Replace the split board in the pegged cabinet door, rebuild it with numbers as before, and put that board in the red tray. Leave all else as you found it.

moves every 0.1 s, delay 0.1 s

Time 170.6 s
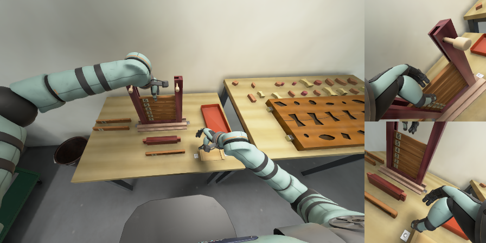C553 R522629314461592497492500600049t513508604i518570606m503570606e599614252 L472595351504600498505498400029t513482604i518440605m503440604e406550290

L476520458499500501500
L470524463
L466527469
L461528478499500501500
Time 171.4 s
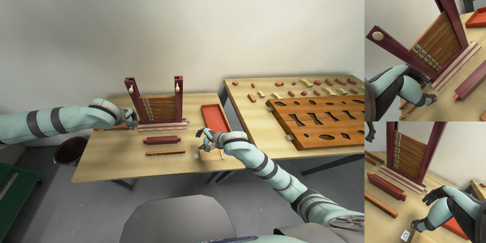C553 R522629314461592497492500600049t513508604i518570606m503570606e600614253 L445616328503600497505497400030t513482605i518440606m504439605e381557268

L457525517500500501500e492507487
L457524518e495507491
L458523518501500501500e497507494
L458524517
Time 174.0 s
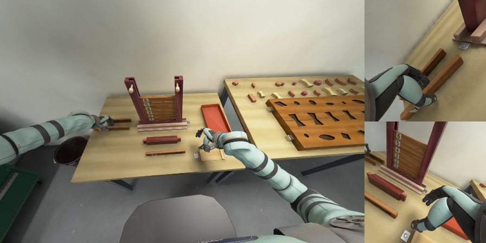C553 R522629314461592497492500600049t513508604i518570606m503570606e600614253 L398652347500600496501496400029t513482605i518440606m504439605e381570263

hold
hold
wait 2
Lt501493500i500504500m500504500
Lt500492500i501506499m499506499
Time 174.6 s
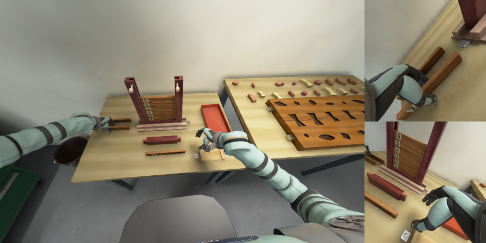C553 R522629314461592497492500600049t513508604i518570606m503570606e600614253 L398653347500600497501497400029t513482605i518440606m504440605e381571263

Lt500492500i501507499m500507498
Lt500492499i500507498m500507497
Lt501491499i500507498m500507497
Lt501491499i499507498m500506498
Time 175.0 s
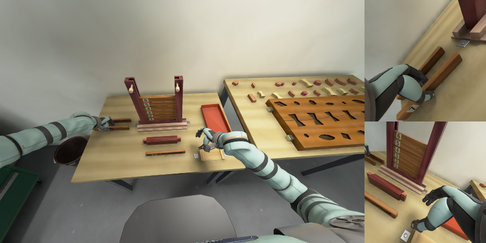C553 R522629314461592497492500600049t513508604i518570606m503570606e600614253 L398653347500600497501497400012t513472604i518448604m504448603e381571263

Lt501491498i500506498m500505498
Lt501489497i499506498m500505498
Lt500489497i500506498
Lt500488497
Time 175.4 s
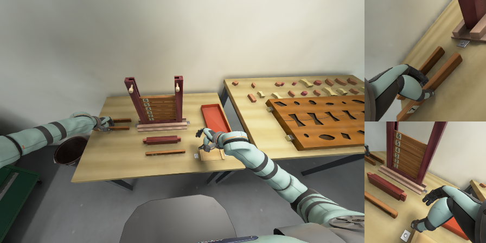C553 R522629314461592497492500600049t513508604i518570606m503570606e600614253 L398653347500600497501497400007t514470605i518450604m503450602e381571264

hold
hold
L501491499
L501482499
L501474499
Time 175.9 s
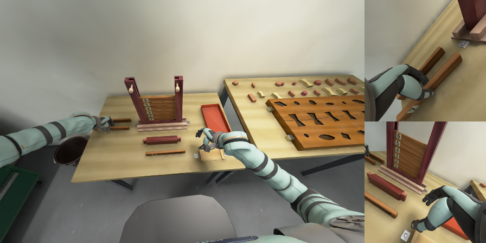C553 R522629314461592497492500600049t513508604i518570606m503570606e600614253 L398652347500600497501497400007t513470605i519450604m503450602e381570263

L502469498e494480498
L509465495
L516463493499500500500
L522460491
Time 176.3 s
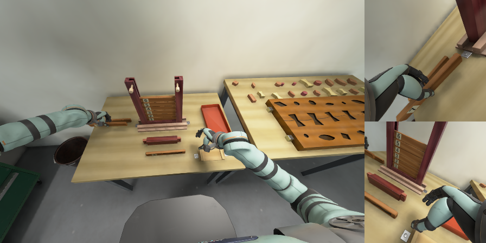C553 R522629314461592497492500600049t513508604i518570606m503570606e600614253 L399640346500600497501497400007t513470605i519450604m503450602e378562261

L527457490499500500500
L528456489
L528456489499500500500
L528457488498500499500
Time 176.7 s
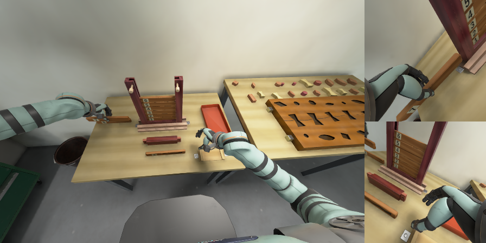C553 R522629314461592497492500600049t513508604i518570606m503570606e600614253 L410622342500600496502496400007t513470605i519450604m503450602e375553259

L528456489
L528456489499499500500
L528456489e506479507
L528456489498500500500e507478508
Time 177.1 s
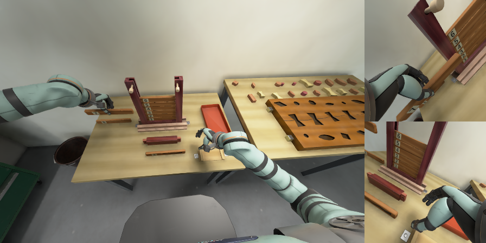C553 R522629314461592497492500600049t513508604i518570606m503570606e600614253 L422603338500600495502495400007t513470605i519450604m503450602e376544260

L528456489e508478508
L529456489
L530457491499500500500
L532461497498499499500
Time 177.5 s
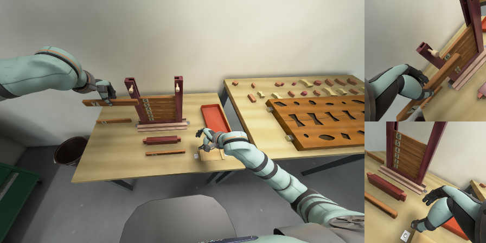C553 R522629314461592497492500600049t513508604i518570606m503570606e600614253 L434584333500600493503493400007t513470605i519450604m503450602e379534262

L536465506
L538474517499500500500
L539483525
L538491531499499500500
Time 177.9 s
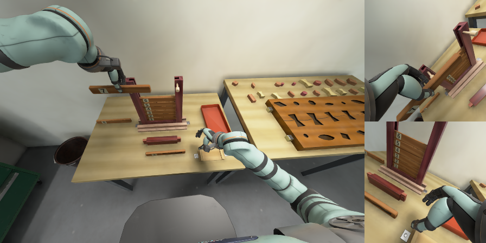C553 R522629314461592497492500600049t513508604i518570606m503570606e600614253 L449570336500600491503491400007t513470605i519450604m503450602e389527273

L536496534
L533499533
L529499530
L521499523
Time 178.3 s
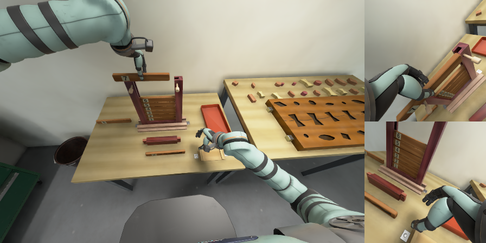C553 R522629314461592497492500600049t513508604i518570606m503570606e599614252 L465568351500599489504489401007t513470605i519450604m503450602e406527286

L513500514
L506500506
L501499501500500500500
L499498499500500500500
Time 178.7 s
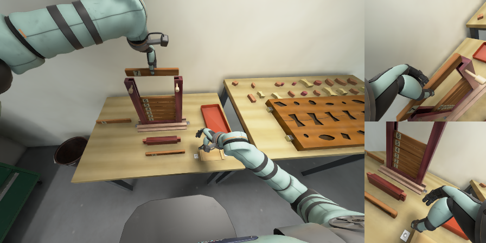C553 R522629314461592497492500600049t513508604i518570606m503570606e599614252 L472568358500599490504490401007t513470605i519450604m503450602e415528291

hold
hold
L499499499
L498499499
L497499499
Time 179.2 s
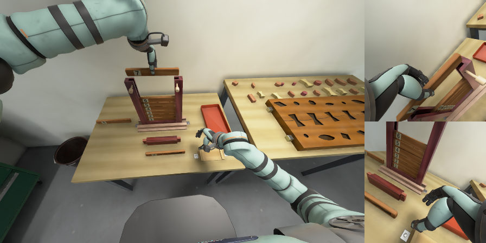C553 R522629314461592497492500600049t513508604i518570606m503570606e599614252 L472568358500599490504490401007t513470605i519450604m503450602e416528291

hold
hold
hold
L500501499498500499500
L500504499497499499500
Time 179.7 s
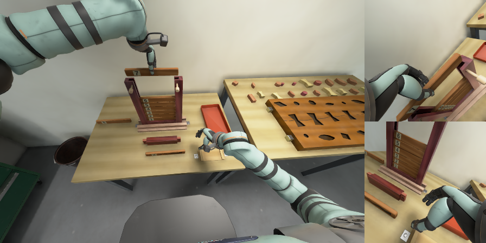C553 R522629314461592497492500600049t513508604i518570606m503570606e599614252 L472568358500599490504490401007t513470605i519450604m503450602e415529291

L500506500496499499500
L500506500496500499500
L499506500
L500506499
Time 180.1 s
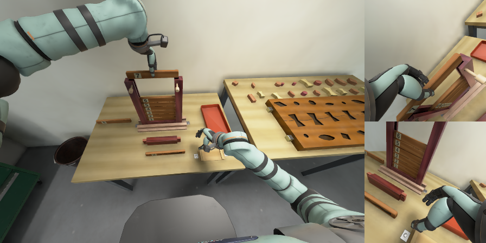C553 R522629314461592497492500600049t513508604i518570606m503570606e599614252 L472571359502599484505484401007t513470605i519450604m503450602e417530292

L500505498500500500500
L499505498
hold
hold
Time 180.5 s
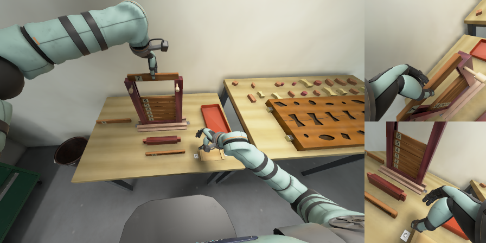C553 R522629314461592497492500600049t513508604i518570606m503570606e599614252 L472574359502599483505483402007t513470605i519450604m503450602e416532292

L500498499
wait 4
L500498498
hold
hold
L500502499
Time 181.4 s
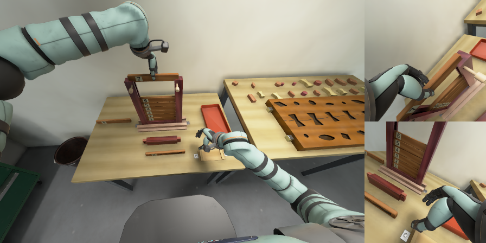C553 R522629314461592497492500600049t513508604i518570606m503570606e599614252 L472574359502599483505483402007t513470605i519450604m503450602e416532292

L500508499
L500514499
L500519499
L500526498504500500500
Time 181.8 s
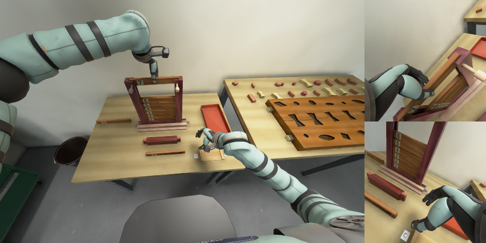C553 R522629314461592497492500600049t513508604i518570606m503570606e599614252 L472580359502599483505483402007t513470605i519450604m503450602e416534293

L500530497509500500500
L500528497509501500500
L500524497507501501500
L500517497504500501500
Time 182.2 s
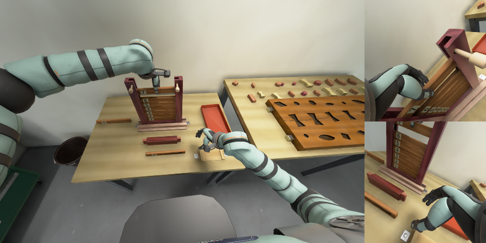C553 R522629314461592497492500600049t513508604i518570606m503570606e600614252 L472593359501600494504494400007t513470605i519450604m503450602e413541292

L500510498
L499505499
hold
L500498498
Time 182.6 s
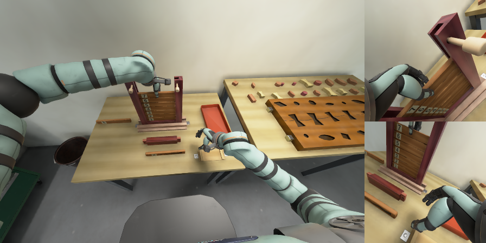C553 R522629314461592497492500600049t513508604i518570606m503570606e599614252 L472597358501600496504496400007t513469605i519450604m503450602e412544292

hold
Lt500492497i500505498m500503498
Lt500497499i500502499m500501499
Lt500501500i500499500m500499500
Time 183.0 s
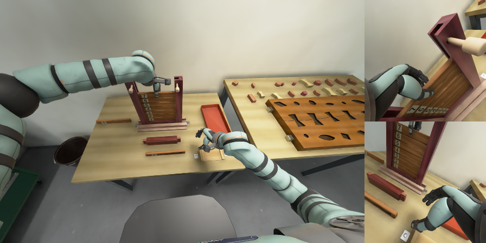C553 R522629314461592497492500600049t513508604i518570606m503570606e599614252 L472597358501600496504496400007t513470605i519449604m503450602e412544292

Lt500501500i500499500m500499500
Lt500502500i500498500m500498500
L499491499t500503500i500498500m500498500
L499483498t500507500i500494501m500494501
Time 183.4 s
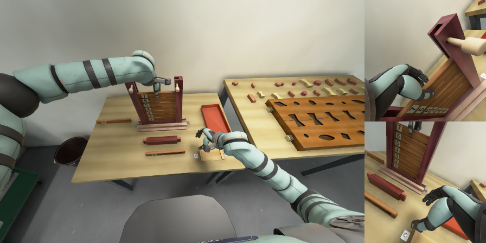C553 R522629314461592497492500600049t513508604i518570606m503570606e599614252 L472597358501600496504496400011t513471605i519447604m503448602e412544292

L500477493t500511499i499491501m500490502
L501475485m500492502
L500484470i499496501m501496502
L498497457t500502500i499500500m501500501
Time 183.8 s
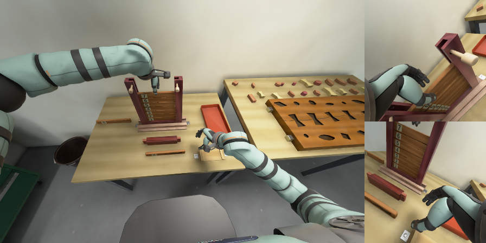C553 R522629314461592497492500600049t513508604i518570606m503570606e599614252 L473588354501600496504496400029t513481604i518439605m503439604e411539291

L491508454500500500500
L483517455
L478522458
L475523461e473505481
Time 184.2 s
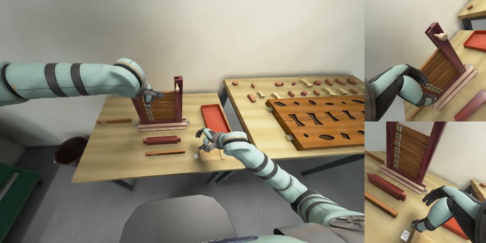C553 R522629314461592497492500600049t513508604i518570606m503570606e599614253 L468593334501600497504497400030t513482605i518440605m504440605e400537286

L471526466
L468528472
L464529486
L462528500
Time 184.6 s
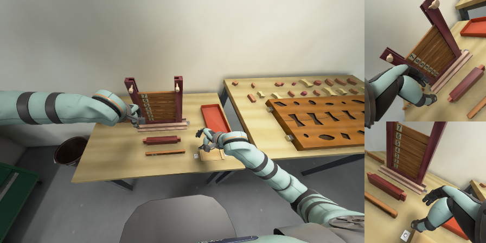C553 R522629314461592497492500600049t513508604i518570606m503570606e600614253 L454605321501600497504497400030t513482605i518440605m504440605e388541276

L461527513
L463525522
L464523526
L464522527
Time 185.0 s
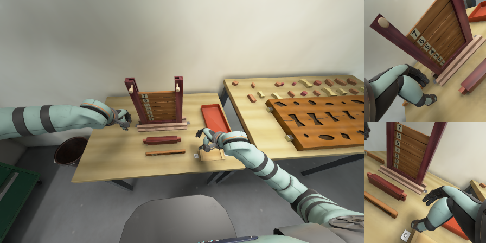C553 R522629314461592497492500600049t513508604i518570606m503570606e600614253 L438617328501600496504496400030t513482605i518440605m504440605e380548267

L464522528
L465522528501500501500
L465522527e504509505
L465522527
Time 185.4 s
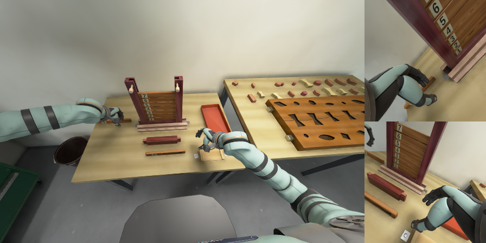C553 R522629314461592497492500600049t513508604i518570606m503570606e600614253 L421628341500600496504496400030t513482605i518440605m504440605e379553265

L465522528
L466522527
L467520526
L470518524
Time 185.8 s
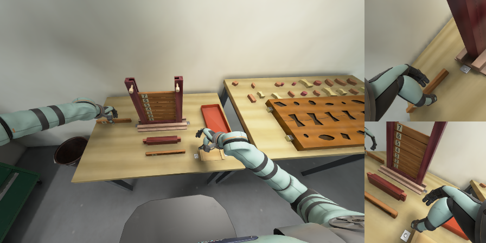C553 R522629314461592497492500600049t513508604i518570606m503570606e600614253 L405639353501600496504496400030t513482605i518440605m504440605e382558269

L478513518
L487508511
L494503505
L499499501
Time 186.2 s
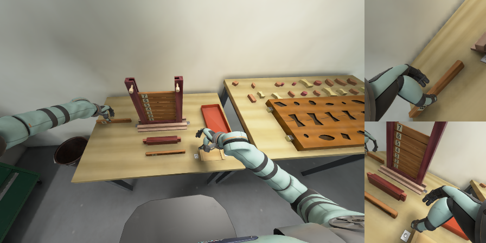C553 R522629314461592497492500600049t513508604i518570606m503570606e600614252 L396645360500600496504496400030t513482605i518440605m504440605e388564274

hold
hold
hold
hold
L502498500
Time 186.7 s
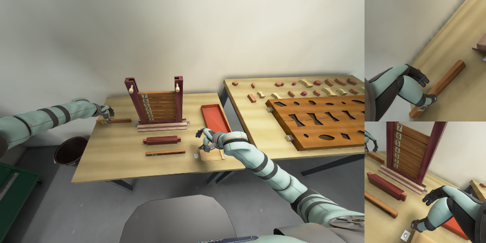C553 R522629314461592497492500600049t513508604i518570606m503570606e600614252 L396645360500600496504496400030t513482605i518440605m504440605e388565274

hold
hold
hold
L501503499
L500509500500500499500
